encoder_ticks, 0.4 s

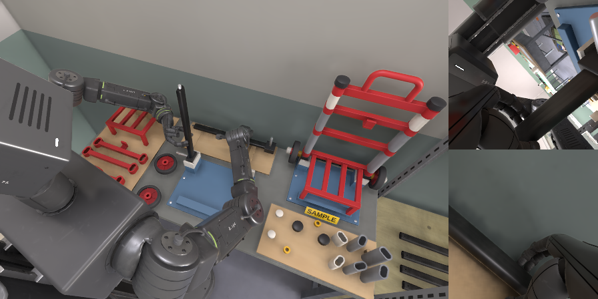R joints 44 11 -53 64 16 -49 35, 652 -46 30, 12 2 -99, 97 21 12, 43, tips 13 12 104, 20 67 106, 5 67 105, -8 33 56, -18 33 50. L joints 77 47 -109 90 -1 70 -28, 432 59 206, 21 -98 -4, 98 21 -1, 26, tips 12 -19 104, 19 -58 105, 5 -59 105, -8 -36 47, -18 -35 43. Torso joints 693. Base. Camera 71 -330 890, 47 31 -83, 54 -84 0
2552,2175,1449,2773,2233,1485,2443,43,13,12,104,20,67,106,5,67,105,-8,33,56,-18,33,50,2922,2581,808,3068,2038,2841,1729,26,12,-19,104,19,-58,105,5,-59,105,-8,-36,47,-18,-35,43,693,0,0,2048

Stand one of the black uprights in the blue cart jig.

2552,2176,1449,2771,2234,1485,2442,42,13,11,104,20,67,106,5,67,105,-8,33,56,-18,33,49,2917,2581,807,3061,2037,2847,1724,12,14,-37,100,19,-50,102,5,-50,102,-9,-35,47,-18,-35,43,693,0,0,2048
